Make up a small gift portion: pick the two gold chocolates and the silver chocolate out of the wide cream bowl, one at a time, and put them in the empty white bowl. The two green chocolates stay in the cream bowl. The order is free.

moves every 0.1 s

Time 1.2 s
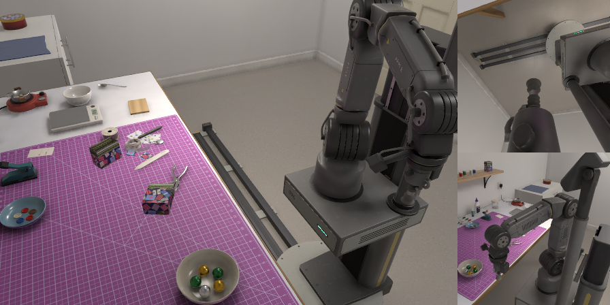C537 R586626380500600500460500591040e584564466

hold
R493502500
R483506500
R472510500
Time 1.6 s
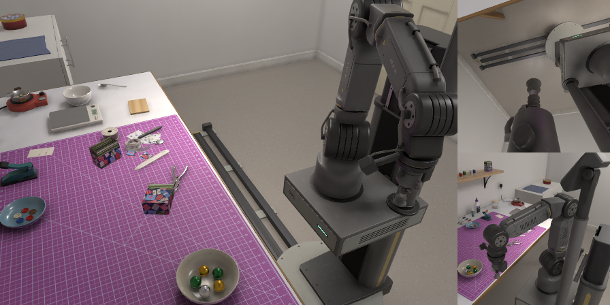C537 R581628380500600500460500591040e584564466

R462514499
R455516499
R453517499
R453518500
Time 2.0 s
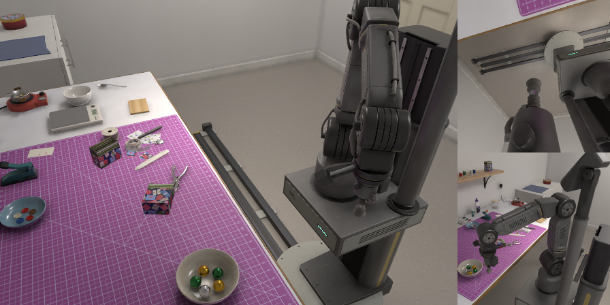C537 R564634379500600500460500591040e582564462

R452518499
R452518499
R453519499
R453520499
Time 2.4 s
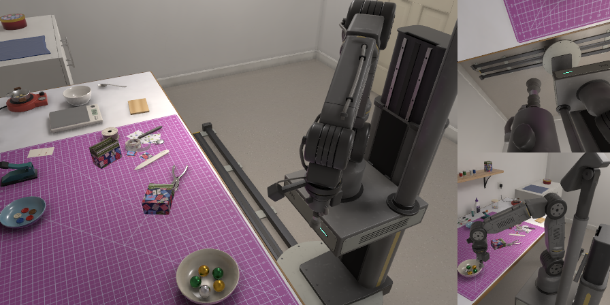C537 R543642379500600500460500591040e577564454

R453520499
R453520500
R454521500
R454522499
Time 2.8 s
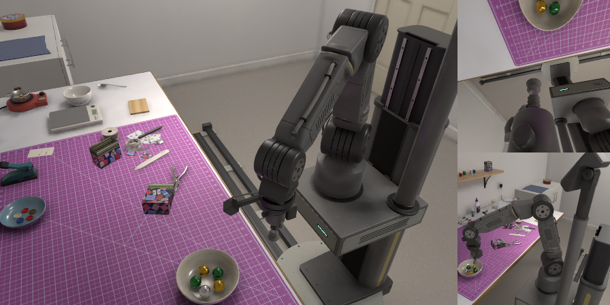C537 R520653379500600500460500591040e569567444

R455523499
R457524499
R459524500
R466522500
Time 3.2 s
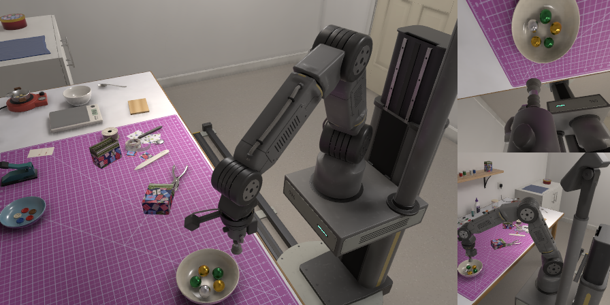C537 R501663379500600500460500591040e558573434

R475518500
R483513499
R489508499
R495505500
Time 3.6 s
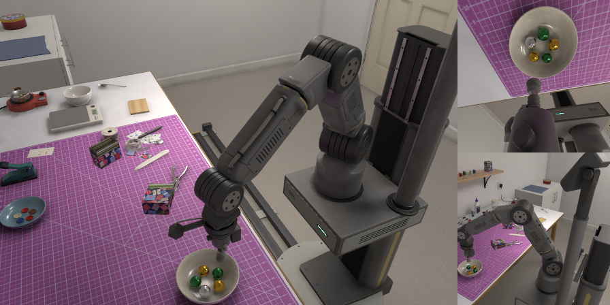C537 R495668379500600500460500591040e552577430

R498503500
R499501500
hold
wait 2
R499509500500500500460
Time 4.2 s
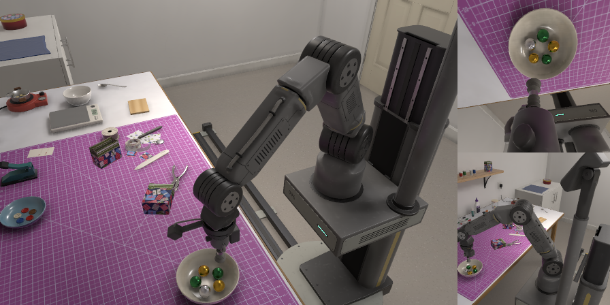C537 R494669379500600500460500591040e552577429

R498519499
R497528499
R498534500e492512486
R499534500
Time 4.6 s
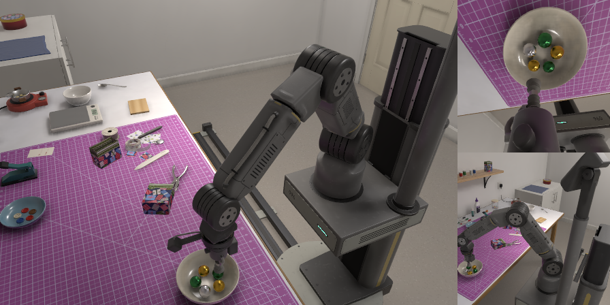C537 R493680379500600500460500591000e548581425

R500530500
R499522501
R500514500
R500509500
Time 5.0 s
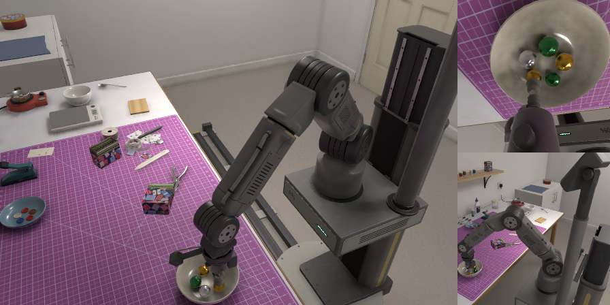C537 R493690379500600500460500591000e545585421

R500505500
R500502500
hold
hold
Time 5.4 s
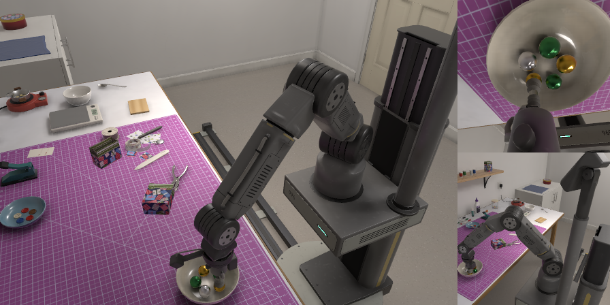C537 R493692379500600500460500591000e545586421

R500493500
R500485500
R500475500
R497467501
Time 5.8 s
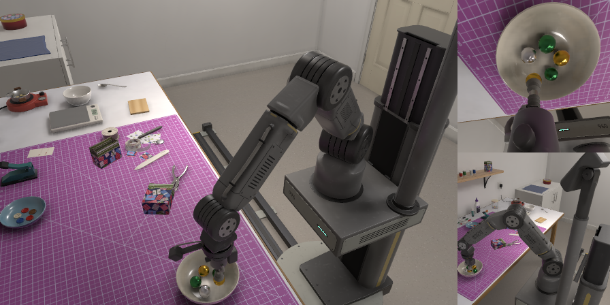C537 R493684379500600500460500591000e547583423

R489459507500500501500
R480457513499500503500
R470465519498500504500
R462475524498500504500
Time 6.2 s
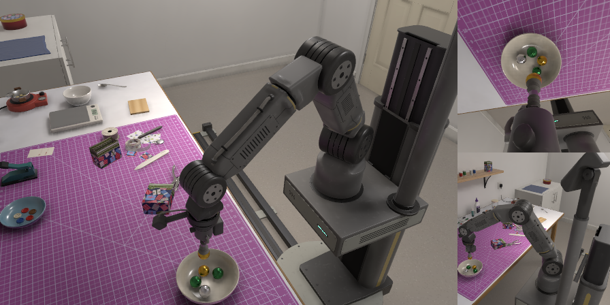C537 R483667385495600498460500591000e549578430

R457484527499500503500
R455490528499500504500
R454496528498500504500
R454498528498500504500
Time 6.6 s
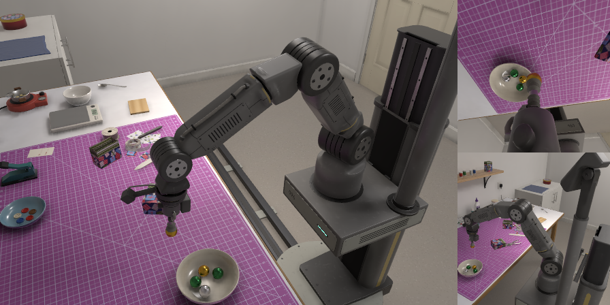C537 R465663396491599496460500591000e542580434

R454500529498500504500
R455500529498500505500
R455500528498500505500
R454500528498500504500
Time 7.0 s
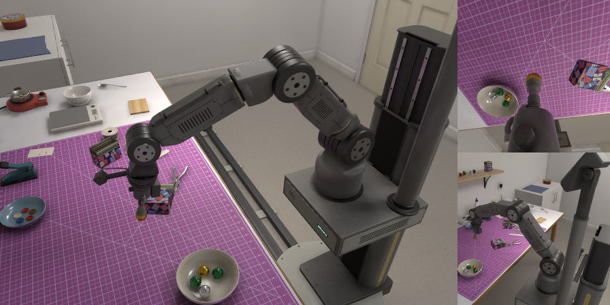C537 R445663409485599493459500591000e531586438

R454500528498500504500
R455500529499500505500
R457500527499500504500
R461501524498500503500
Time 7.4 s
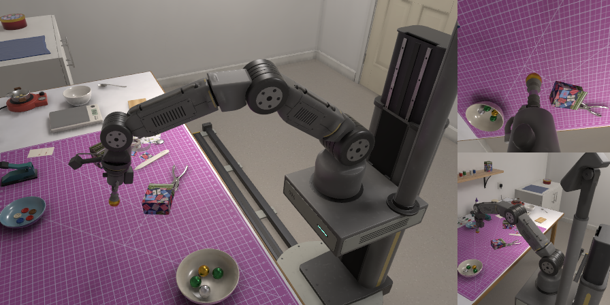C537 R423663423479597491459500591000e519596443

R469500519
R478500514500500502500
R489500507
R497500502
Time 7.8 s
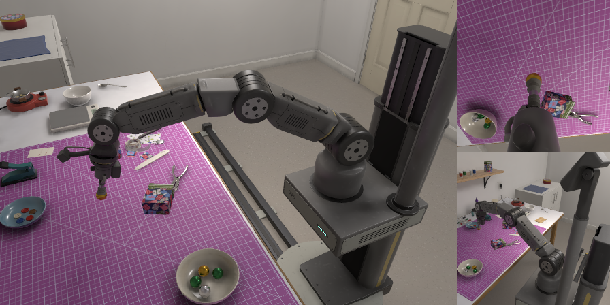C537 R415663428477597490459500591000e513604446

hold
R500500500
hold
B500497500
B500492500
B500486500
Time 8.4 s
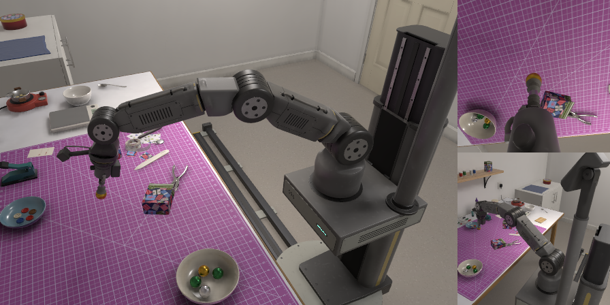C537 R415663428477597490459500591000e512604447

B500480500
B500475500
B500470500
B500464500
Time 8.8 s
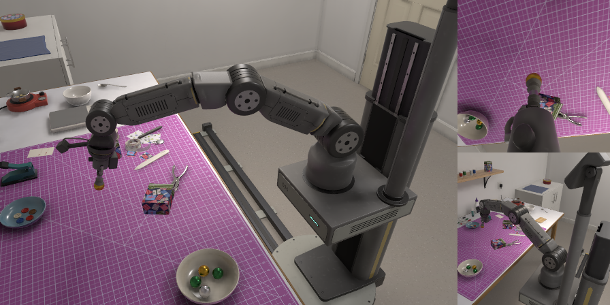C537 R411663439477597490459500591000e508604457

B500459500
B500455501
B500451501
B500447500
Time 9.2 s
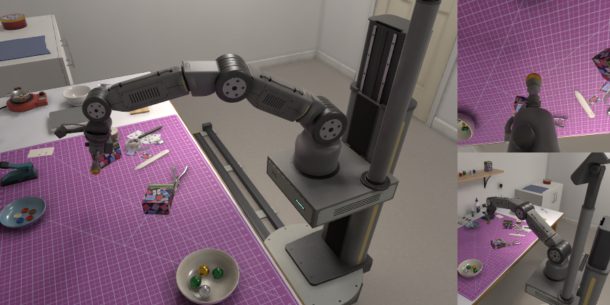C537 R403663456477597490459500591000e500604475

B500443500
B500439500
B500436500
B500434500
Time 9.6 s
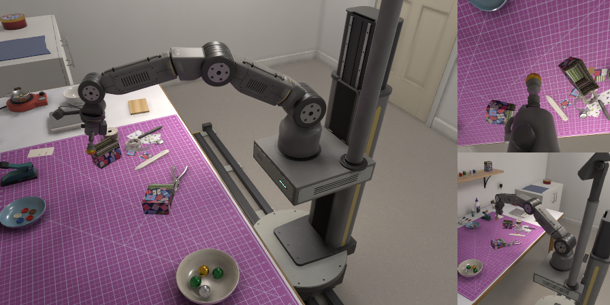C537 R394663477477597490459500591000e489604499

B500432501
B500430501
B500428500
B499427500
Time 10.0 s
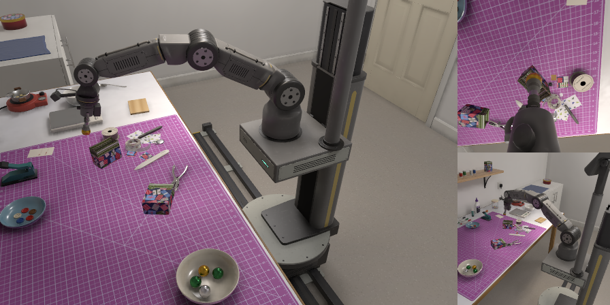C537 R380663509477597490459500591000e477604527

B499427501
B500428501
B500428500
B500428500
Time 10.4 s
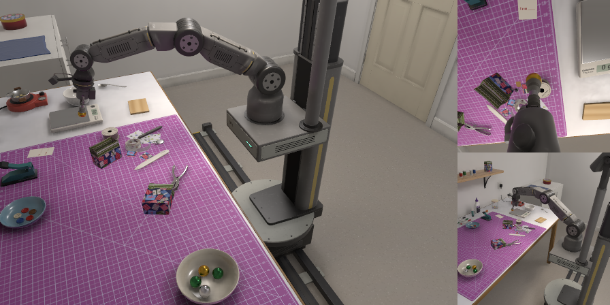C537 R367663538477597490459500591000e464604556

B500429500
B499431500
B499434500
B500437501
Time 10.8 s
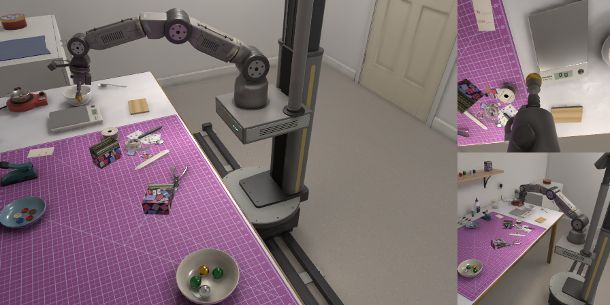C537 R355663566477597490459500591000e451604584

B500440501
B500442500
B500446500
B500451500
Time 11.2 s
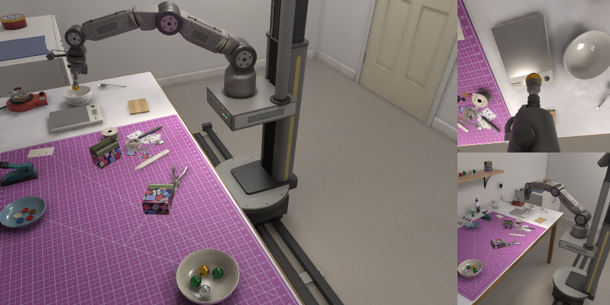C537 R344663589477597490459500591000e441604608

B500455500
B499459500
B499464501
B500470501
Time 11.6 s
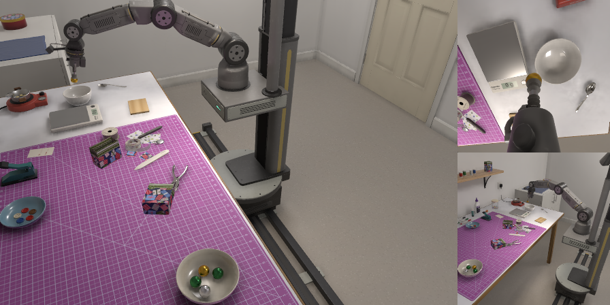C537 R337663606477597490459500591000e434604624

B500475500
B500480500
B500486500
B500492500
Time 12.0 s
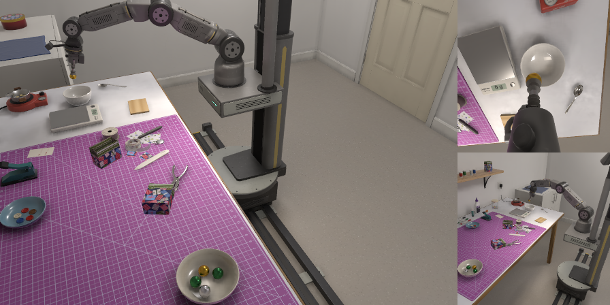C537 R333663614477597490459500591000e430604633

hold
hold
hold
hold
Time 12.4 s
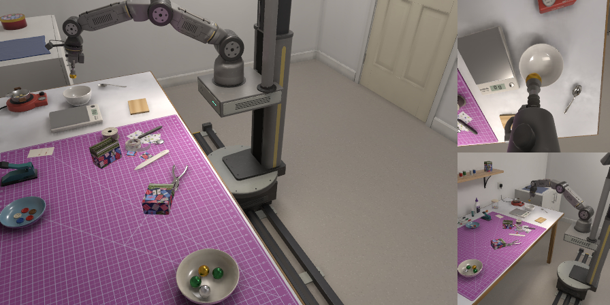C537 R333663614477597490459500591000e430604633

R499501501
R497507504
R493514509
R491523512
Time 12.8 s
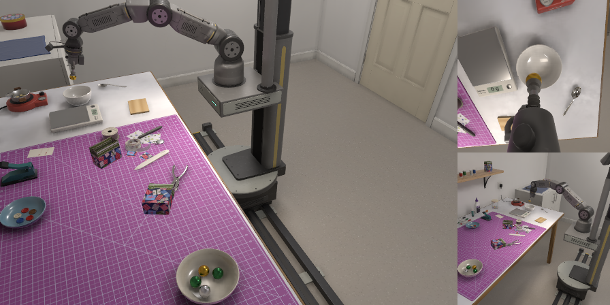C537 R331666616477597490458500591000e428606634

R491530512500501500500
R493536509
R495538506
R498535503
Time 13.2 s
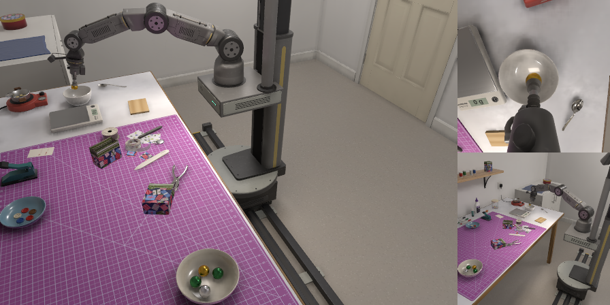C537 R328679620477597490459500591000e424613636

R499529501
R500521500
R500515499
R501509500
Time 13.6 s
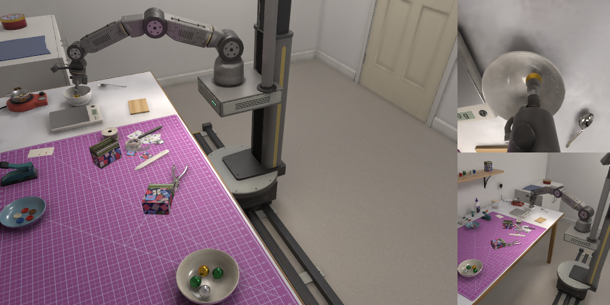C537 R328691621477597490459500591000e422618636

R500505500500500500530
hold
hold
hold
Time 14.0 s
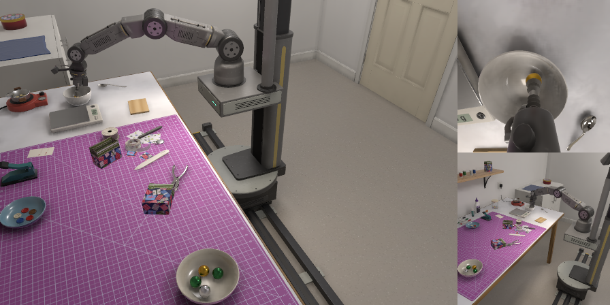C537 R328692621477597490459500591040e422618636

hold
hold
hold
hold
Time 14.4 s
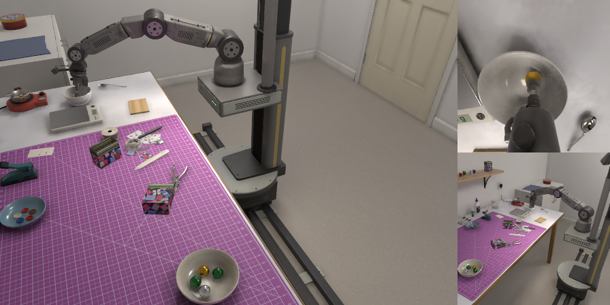C537 R328693621477597490459500591040e422618636

R500493500
R500483500
R501472499
R504464496
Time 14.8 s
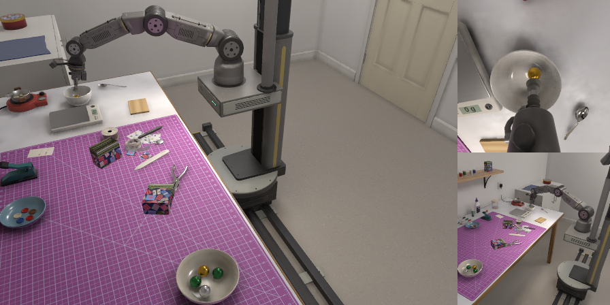C537 R328686621477597490459500591040e423615636

R512459488500500499500
R521460480500500498500
R529468472501500497500
R535478466501500497500
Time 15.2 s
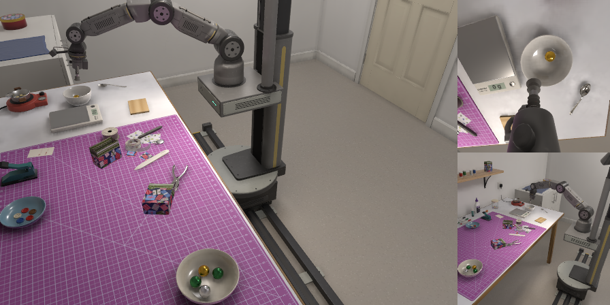C537 R339668610480598491459500591040e431603632

R538487463502500497500
R539493463502501497500
R539497462501500497500
R539499462501500497500
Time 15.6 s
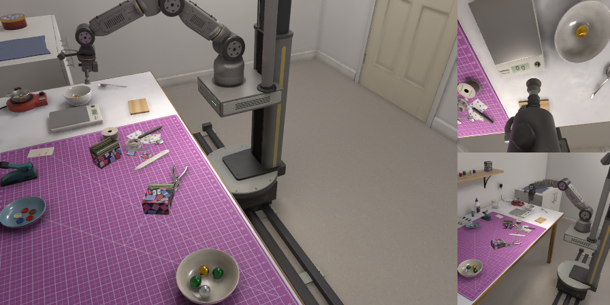C537 R354665596483598493460500591040e442592625

R539500462501500496500
R540500462501500496500
R540500462501500497500
R539500461502500497500
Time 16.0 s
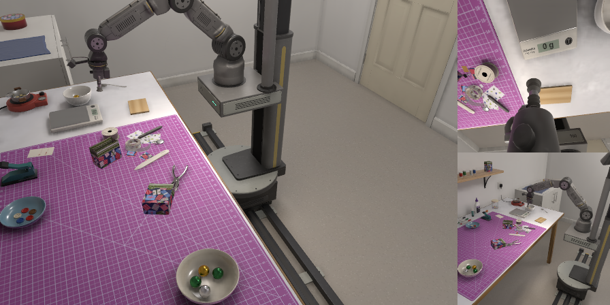C537 R373665577488599495460500592040e451587618

R539500462502500497500
R539500462501500497500
R540500462501500496500
R539500462501500496500
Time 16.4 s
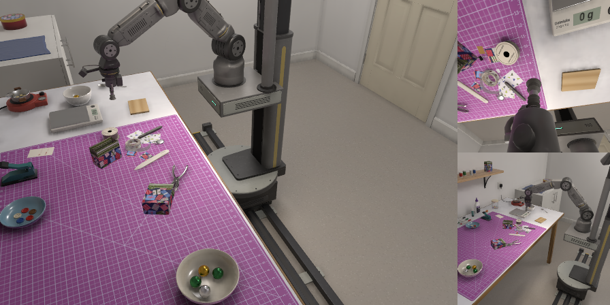C537 R390665560493600497460500592040e458586612

R539500462501500497500
R539500462501500497500
R540500462501500497500e515505481
R539500462501500497500
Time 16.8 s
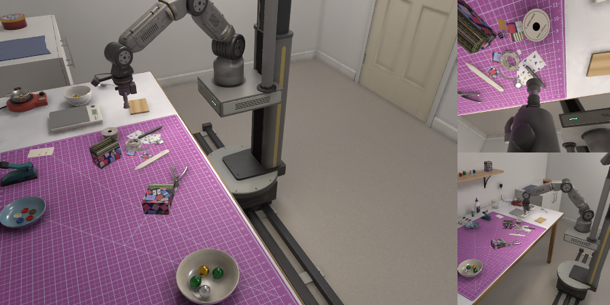C537 R408665543497600499460500592040e464587605

R537500464501500497500
R533500468501500498500
R527500474
R520500481
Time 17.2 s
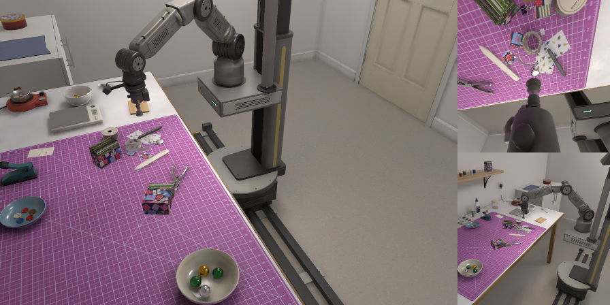C537 R421665530500600500460500592040e469590599

R510500490
R503500497
hold
hold
B500502500
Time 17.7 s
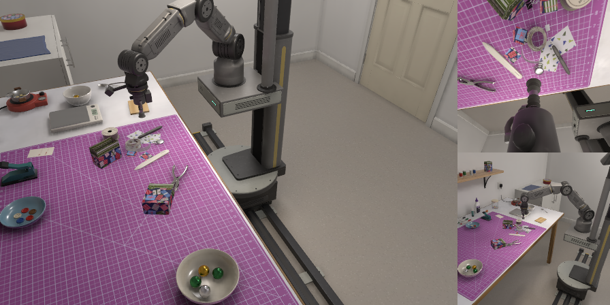C537 R423665528500600500460500592040e470591597

B500507500
B500514500
B500522500
B500529500
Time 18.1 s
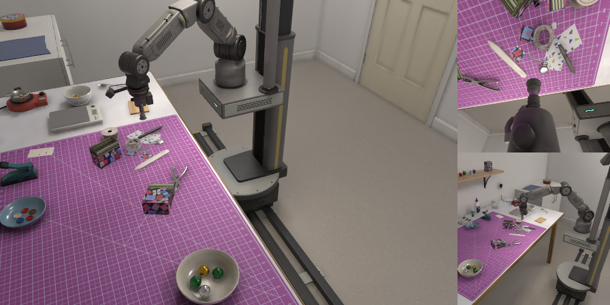C537 R425665523500600500460500592040e472591592

B500536500
B501542501
B501548501
B500553500
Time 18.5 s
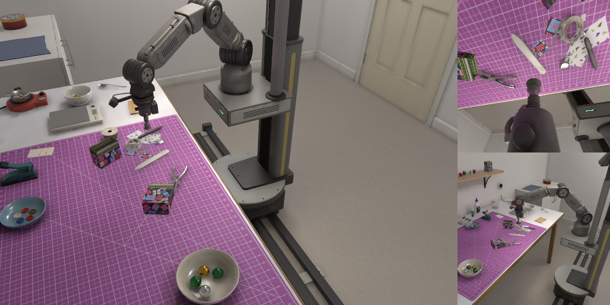C537 R432665506500600500460500592040e480591576

B500558500
B501562500
B501565501
B500567501
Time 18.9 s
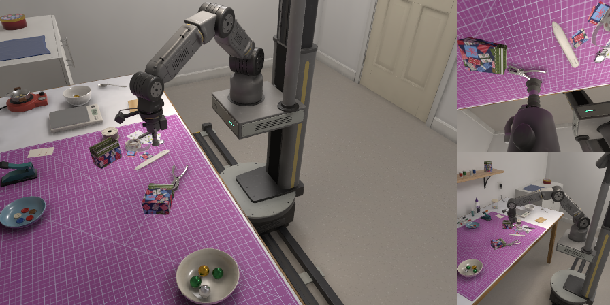C537 R442665485500600500460500592040e491591551

B501569500
B501571500
B500571501
B501571501
